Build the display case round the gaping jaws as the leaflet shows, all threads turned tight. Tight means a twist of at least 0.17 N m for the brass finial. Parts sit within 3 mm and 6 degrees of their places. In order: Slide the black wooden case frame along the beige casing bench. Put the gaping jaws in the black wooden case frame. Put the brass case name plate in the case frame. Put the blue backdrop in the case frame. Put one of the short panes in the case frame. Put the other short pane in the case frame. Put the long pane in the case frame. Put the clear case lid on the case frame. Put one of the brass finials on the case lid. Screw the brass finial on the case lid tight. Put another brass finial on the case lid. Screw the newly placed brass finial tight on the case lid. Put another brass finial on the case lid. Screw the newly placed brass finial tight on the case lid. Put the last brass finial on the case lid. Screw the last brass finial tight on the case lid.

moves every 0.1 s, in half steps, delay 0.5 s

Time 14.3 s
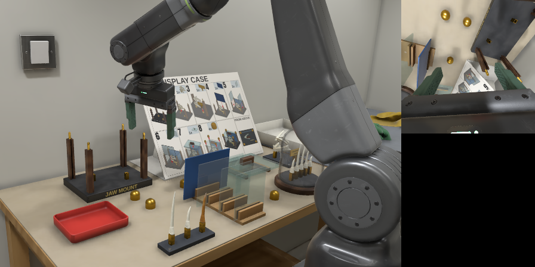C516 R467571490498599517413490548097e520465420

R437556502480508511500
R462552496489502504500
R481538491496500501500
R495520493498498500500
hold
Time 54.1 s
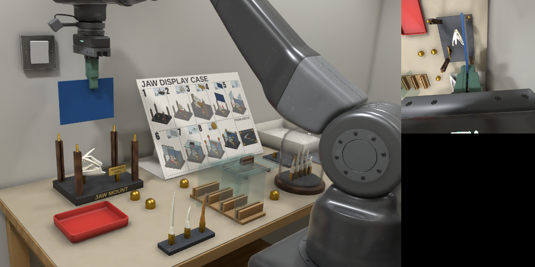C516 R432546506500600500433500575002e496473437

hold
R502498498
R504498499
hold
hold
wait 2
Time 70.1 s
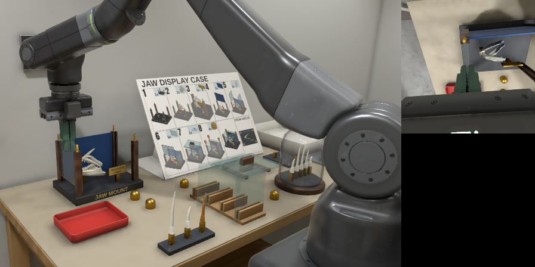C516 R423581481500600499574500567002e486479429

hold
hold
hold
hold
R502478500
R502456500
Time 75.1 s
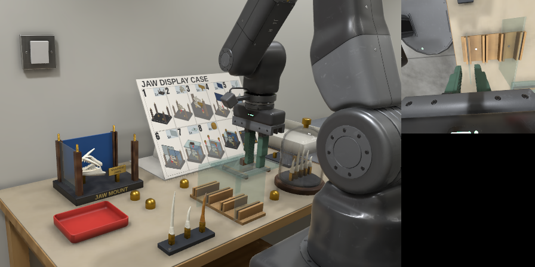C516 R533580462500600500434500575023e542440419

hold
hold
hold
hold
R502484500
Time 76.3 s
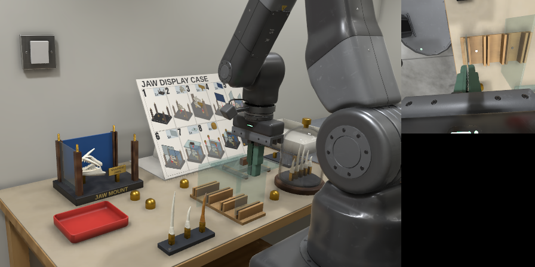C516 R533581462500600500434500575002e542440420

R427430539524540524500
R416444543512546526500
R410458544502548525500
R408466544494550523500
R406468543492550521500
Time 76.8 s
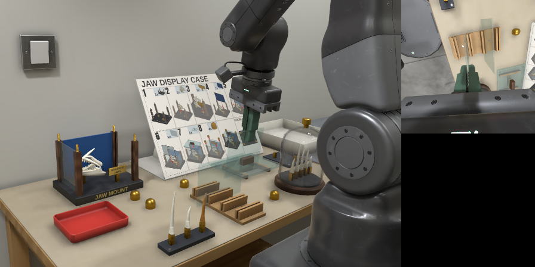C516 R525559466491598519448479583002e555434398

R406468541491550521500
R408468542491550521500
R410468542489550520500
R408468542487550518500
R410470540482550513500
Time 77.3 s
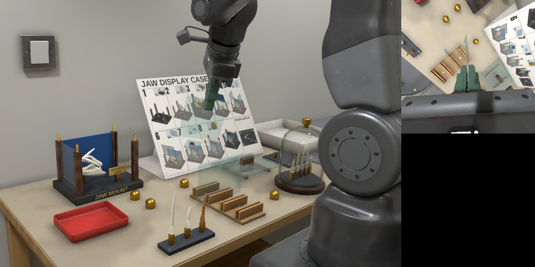C516 R501547478482594527496471596002e550435401

R412476540475548504500
R416484543471546493500
R423506548468542485500
R432526554469534481500
R447540554478522484500
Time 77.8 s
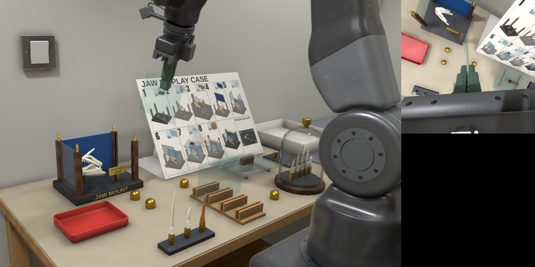C516 R475539490480595525545487588002e537439411

R462542546487514490500
R480538525
R492534509498502500500
R498518502
hold
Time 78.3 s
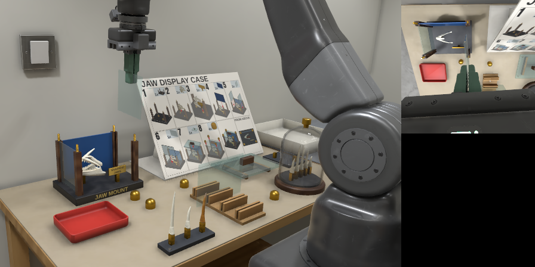C516 R455543504498600502572500569002e512458432

hold
R502498498
hold
hold
R502498498
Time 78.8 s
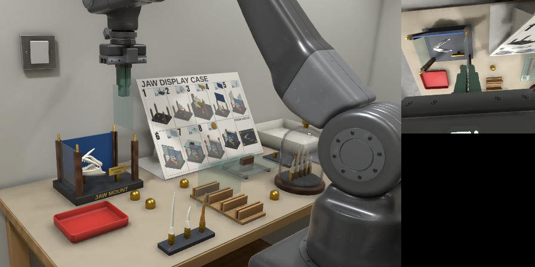C516 R452550508500600499575500567002e506465438

R505498497
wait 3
R502500498
R502504498
R502508498
R500510498
R500510498
R502508498
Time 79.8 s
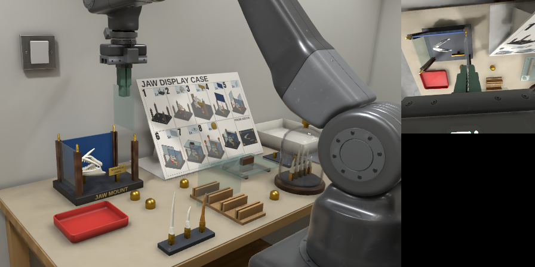C516 R452550507500600499575500567002e507464438

R502508498
R502508498
R502510498
R502510498
R500508498
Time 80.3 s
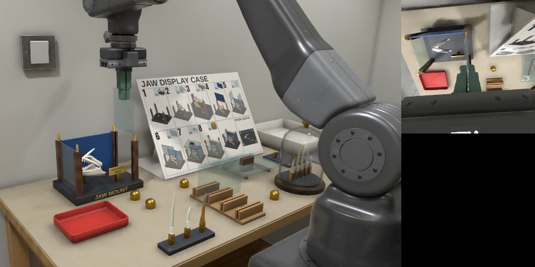C516 R452553507500600499575500567002e506465438

R500508498
R502506498
hold
hold
hold
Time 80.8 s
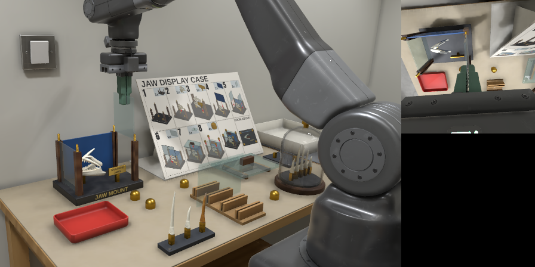C516 R452556507500600499575500567002e506466439

R500518500
R500538500
R502554498
R502562498
R502566498
R502566498
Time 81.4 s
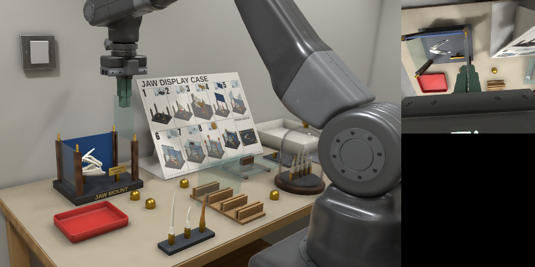C516 R452557507500600499575500567002e505466439

R500554498
R502542498
R502528498
R502518500502500500514
hold
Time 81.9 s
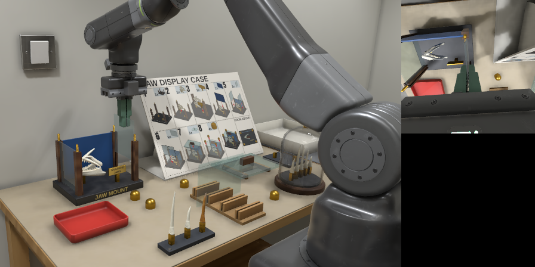C516 R452574507500600499575500567002e501472443

hold
hold
hold
R500498498
hold
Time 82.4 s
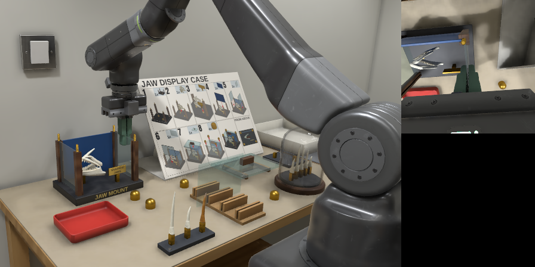C516 R452584507500600500575500566002e499475444

hold
hold
R502480498
R502456498
R507436497502498502500
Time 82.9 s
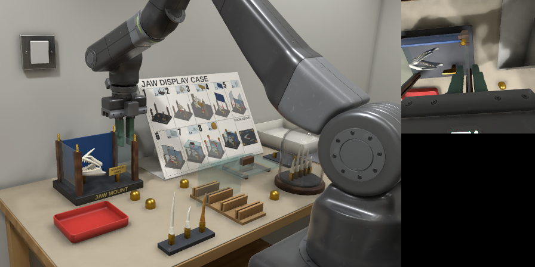C516 R452583507500600500575500567016e499475444

R513428496503494505503
R534438489514484512500
R558458481526470516505
R575474476536456518500
R581486475540444515506
R590492470536434502500
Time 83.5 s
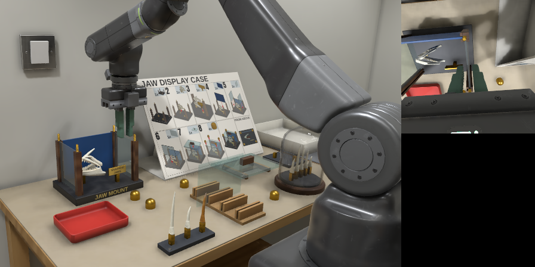C516 R453575507499600501574500567016e502471442

R595494465530430489500
R599496464522428479500
R602496462517428472500
R600496460511430469500
R600496458503430468500
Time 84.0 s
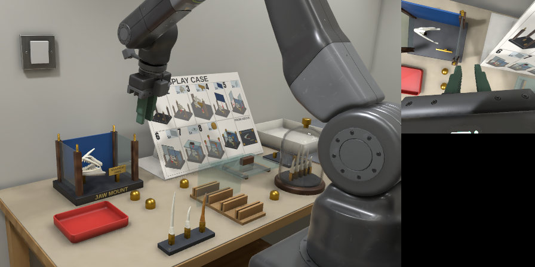C516 R468565502482596522549489587023e519452429

R598498457487436466500
R592502458471444465500
R577520464468460472500
R557538473473476481500
R533546483484488489500
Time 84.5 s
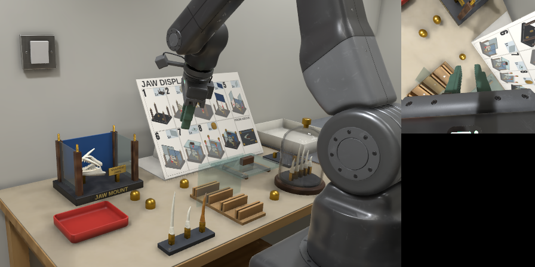C516 R498564491482595527473469591023e538441418

R511542494
R503526496498498498500
hold
hold
hold
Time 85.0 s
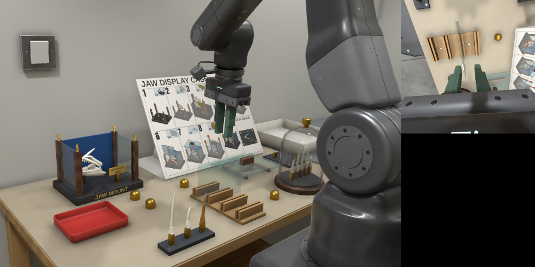C516 R518568482498600503436497577023e540442422

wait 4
R498498500
hold
R500500498
hold
R502508498
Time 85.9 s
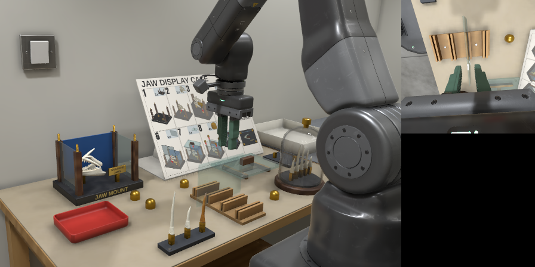C516 R519574482500600500434500575023e537444426

R502520498
R500536500
R500548500
R500546500
R500534498
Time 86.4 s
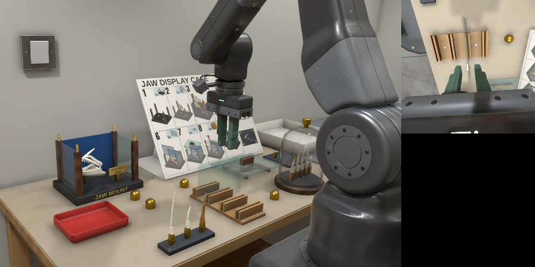C516 R519575482500600500434500575023e537444427

R503520496500500500477
hold
R500500498
hold
hold
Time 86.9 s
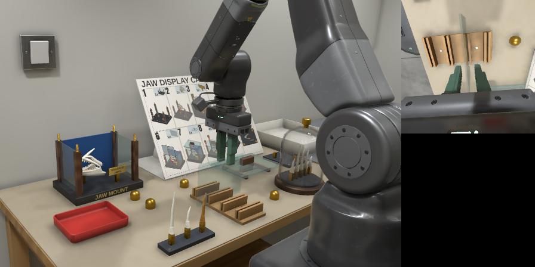C516 R519586482501600500434500575023e532449434

hold
hold
hold
R502484498
R502468498
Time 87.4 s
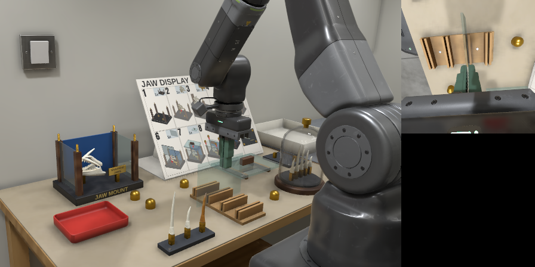C516 R519587482501600500434501575002e531450435

R500458498
R496452499502500502500
R481440503511500506500
R463430506520500511500
R436434510531500519500
R413446514537500524500
R403454512529500523500
R401456510515498517500
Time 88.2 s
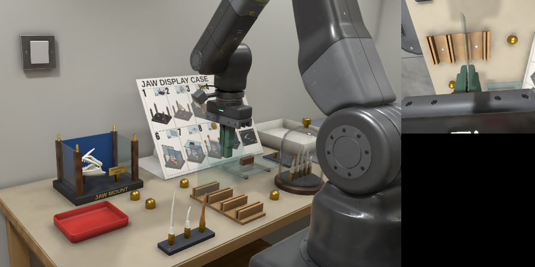C516 R518577482499600501434499575002e536444426

R401456510504498511500
R403456508499498508500
R406458507499498506500
R406458505497500504500
R408458503487500496500
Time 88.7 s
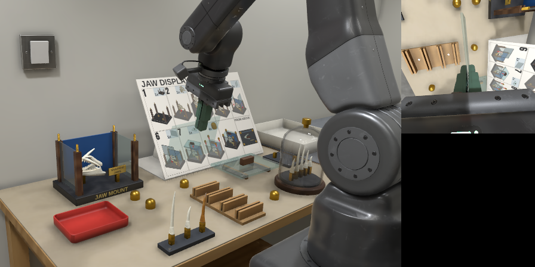C516 R497561486482595527437468571002e538440413

R411460502478498484500
R417464501474498475500
R425470498470500471500
R443492499477500478500
R462516500488500488500
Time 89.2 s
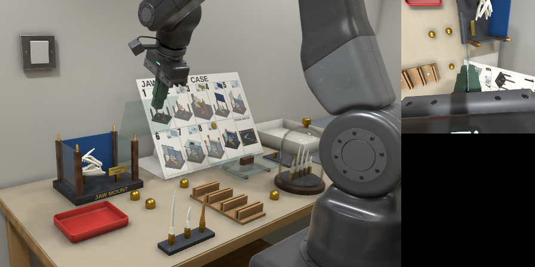C516 R473551488477594526438465570002e532441413

R482530499495500493500
R494534499
R500522500
hold
hold
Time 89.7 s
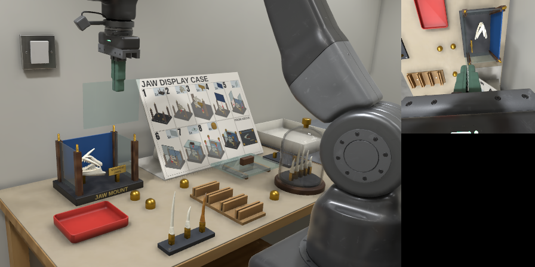C516 R451544488498600504434496575002e513453423

hold
hold
hold
R504498499
hold
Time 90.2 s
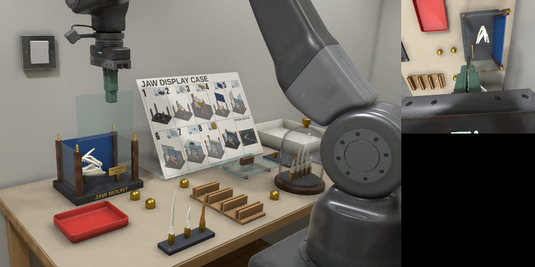C516 R448550488501600502433499575002e508457426

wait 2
R502500498
R503504496
R503508496498500502500
R501510496
R502510498
R502508498
R502508498
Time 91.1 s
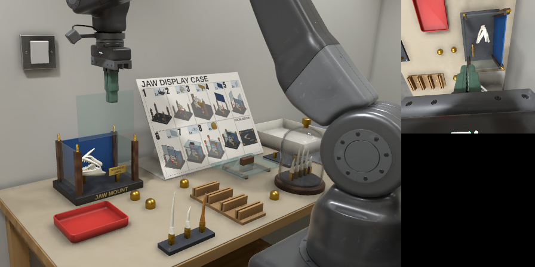C516 R449551488501600502433499575002e508457426

R502510498
R502510500
R502510500
R502510498
R502508498
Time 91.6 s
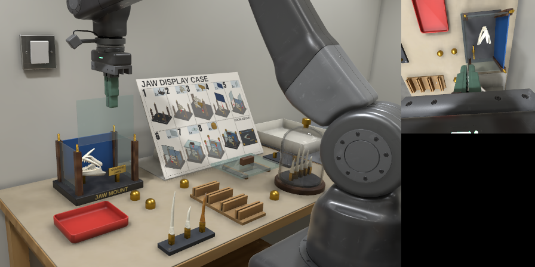C516 R449554487500600501433500575002e508457426

R502506498
hold
hold
hold
R502516498
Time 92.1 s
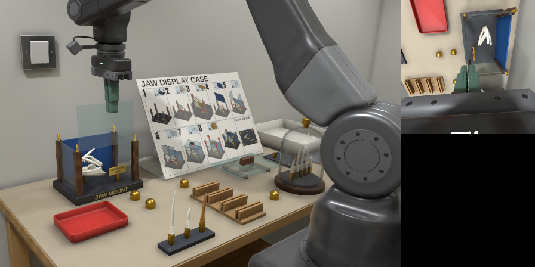C516 R449557488500600501433500575002e507458427

R502538498
R500554500
R502562500
R502566498
R502564498
R502554498
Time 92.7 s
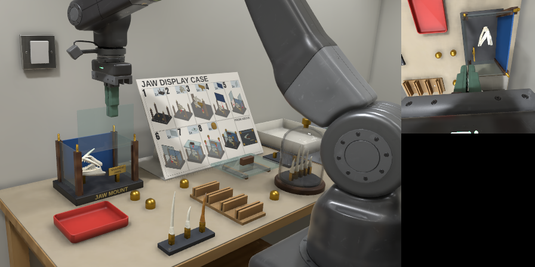C516 R449562487500600501434499575002e505460428

R502542498
R502528498
R502518498500500500514
R502508498
hold
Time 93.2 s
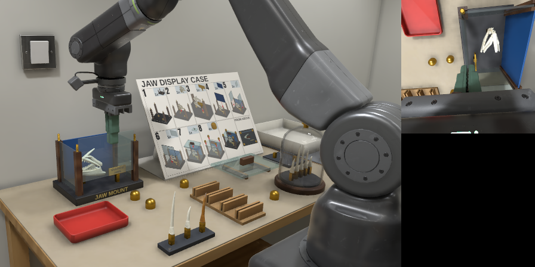C516 R448579488500600500434500575002e500466432

hold
hold
hold
hold
R502480500
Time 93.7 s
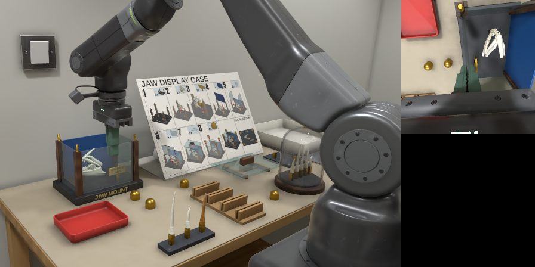C516 R449584487500600501434500575016e498468433

R502460500
R504440501502500500500
R510434504502500502505
R526442514505500505500
R546462528509500508509
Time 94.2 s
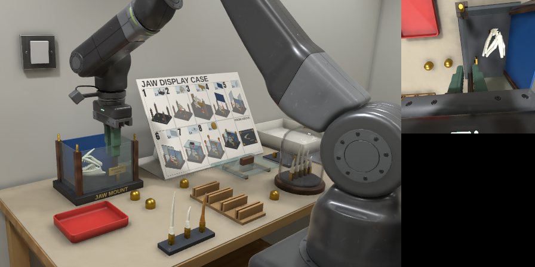C516 R449582487500600500434500575016e499468432

R566484541516500515500
R579500549525500522504
R586506555529500523500
R586506555527500519505
R589506553523502510500
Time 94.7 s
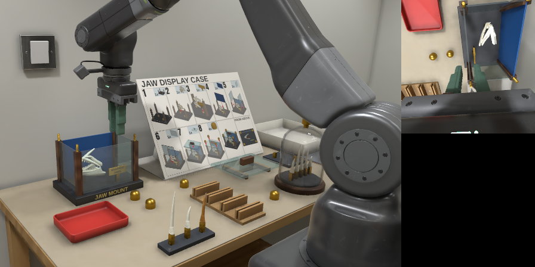C516 R454568491497600505434494575025e507459429

R591506551518502503504
R591508551511502498500
R593510550505502495500
R594510548503502492500
R594508548503502492500
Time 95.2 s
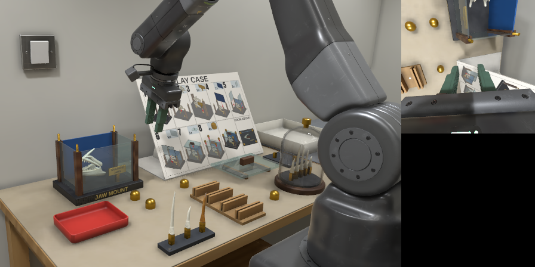C516 R477569506480594527437466570034e522451431

R594510548499502492500
R594510546494502489500
R594510544484502485500
R595510540472502485500
R591512537466502486500
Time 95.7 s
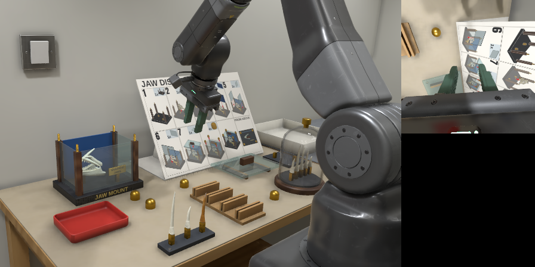C516 R500572518484593533437465569038e529451437

R586516534465500488500
R568530527475500492500
R549546520485500495500
R525548508492500497500
R508540501
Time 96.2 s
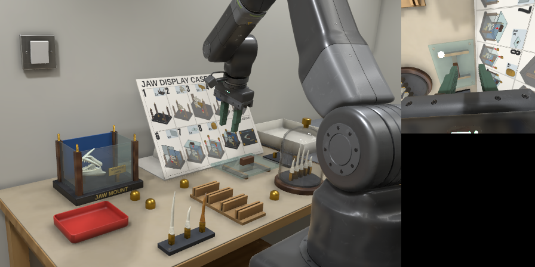C516 R525575531495598518435483574038e538456449

R501522496
R501506496500500500500
hold
hold
hold
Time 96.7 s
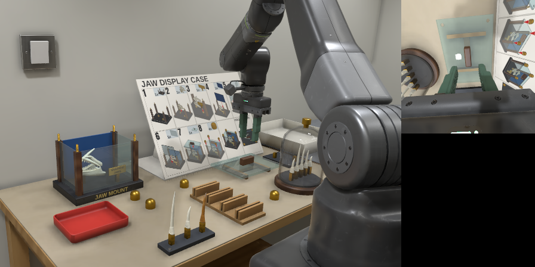C516 R539587537500600500434500575038e542469465

hold
R498498498
R497498495
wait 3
R500516498
R498536498
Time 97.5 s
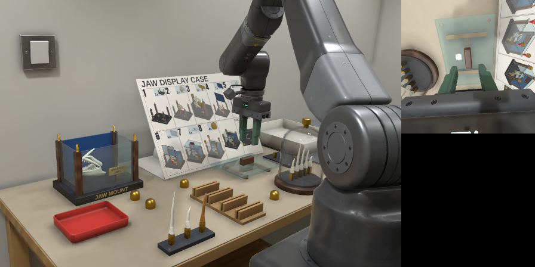C516 R539588537500600500434500575038e542470465

R498552498
R500558498
R500548498
R501532496500500500462
R498516498
hold
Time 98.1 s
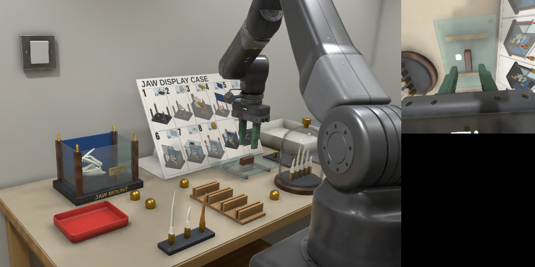C516 R539593537500600500434500575038e541474468

R500498498
hold
hold
hold
hold
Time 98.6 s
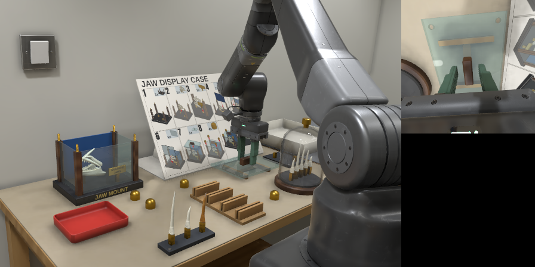C516 R539603537500600499434501575038e540478472

R500480498
R498462498
R491438492504500501500
R480420487508500501500
R458416475515500505500
R435428465521500506500
R418444456527500508500
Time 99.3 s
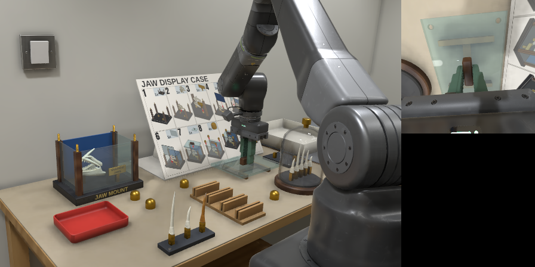C516 R539602537500600500434501575016e540478471

R410458453531500511500
R409462451526498514500
R407462448522498514500
R407464446514498512500
R408466444506498511500
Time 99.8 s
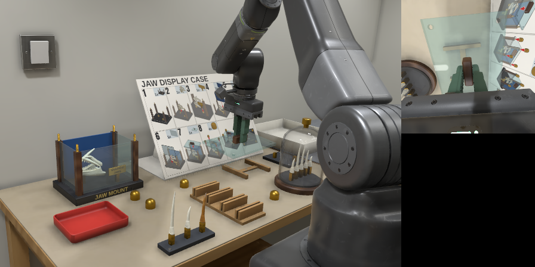C516 R528582531497599513435488575016e537460453

R409466447500498510500
R412464445497498508500
R410464443495498507500
R410466443495498507500
R410466443495498505500
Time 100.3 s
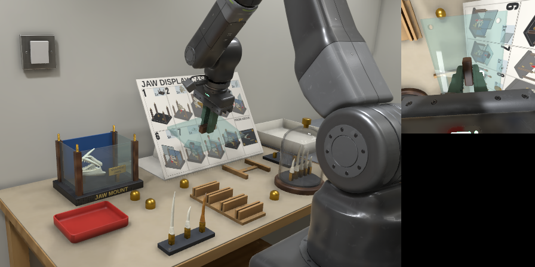C516 R502572517485593533437466569016e530450436

R412466443491498503500
R414466441486498498500
R414466443481498493500
R417472448476498486500
R422482457475500480500
